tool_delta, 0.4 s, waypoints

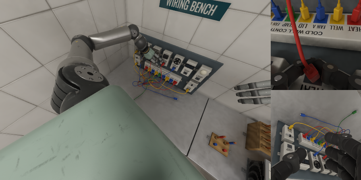R 392 275 161, -25 90 37, -96 -18 -20, 27, tips 0 -23 145, 23 21 146, 0 21 146, -23 21 146. L 150 512 628, 51 82 26, -66 17 73, 0, tips 0 4 139, 23 -78 145, 0 -5 145, -23 -81 144. Base. Camera 1573, 0 84 54, 100 0 0

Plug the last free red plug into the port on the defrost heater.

R500499500500500500499t500500500i500500501m500500501r500500501 L499498500499500500500t500491496i500500500m500517490r500502501 B500500500
